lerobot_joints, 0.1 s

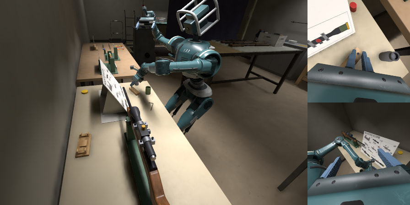R joints 75 84 -24 121 -47 65 -4, 343 -219 472, 46 81 -36, 85 -52 -8, 110. L joints 91 2 -110 94 -124 50 66, 457 -144 53, 41 -39 -82, -69 -72 0, 18. Torso joints 333. Base. Camera 699 972 629, -31 -77 -55, -94 33 7
{"right_j1.pos": 75.0, "right_j2.pos": 83.8, "right_j3.pos": -23.9, "right_j4.pos": 121.0, "right_j5.pos": -46.9, "right_j6.pos": 65.1, "right_j7.pos": -4.3, "right_grip.pos": 100, "left_j1.pos": 91.2, "left_j2.pos": 1.8, "left_j3.pos": -110.1, "left_j4.pos": 93.9, "left_j5.pos": -123.6, "left_j6.pos": 50.3, "left_j7.pos": 65.5, "left_grip.pos": 16, "t1.pos": 333.1, "forward.pos": 0.0, "left.pos": 0.0, "turn_left.pos": 0.0}

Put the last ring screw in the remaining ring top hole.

{"right_j1.pos": 75.2, "right_j2.pos": 83.5, "right_j3.pos": -23.8, "right_j4.pos": 120.9, "right_j5.pos": -47.1, "right_j6.pos": 65.3, "right_j7.pos": -4.0, "right_grip.pos": 100, "left_j1.pos": 90.4, "left_j2.pos": 0.8, "left_j3.pos": -111.1, "left_j4.pos": 91.7, "left_j5.pos": -123.9, "left_j6.pos": 49.1, "left_j7.pos": 65.2, "left_grip.pos": 16, "t1.pos": 332.2, "forward.pos": 0.0, "left.pos": 0.0, "turn_left.pos": 0.0}
